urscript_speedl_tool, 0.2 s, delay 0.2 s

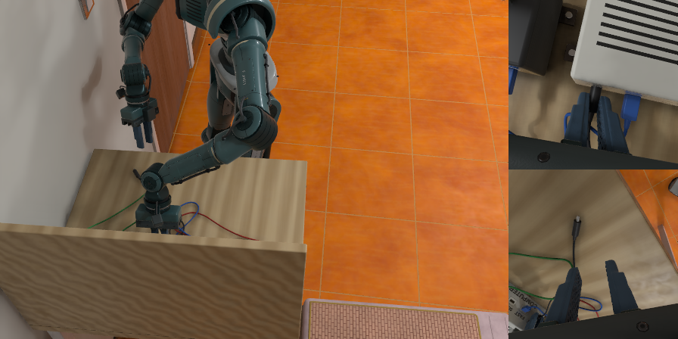R -354 1235 1138, 3 93 -36, 50 30 81, 29. L -279 1293 806, -3 91 -42, -100 1 9, 11. Base. Camera 2162, -2 77 64, 100 2 0

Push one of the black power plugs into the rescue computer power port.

speedl(in_tool([0.000, 0.000, 0.000, 0.00, 0.00, 0.00]), a=5) # right
rq_move(188) # right
speedl(in_tool([0.001, -0.004, 0.002, 0.00, -0.02, 0.00]), a=5) # left
rq_move(202) # left
set_base([0.000, 0.000, 0.00])
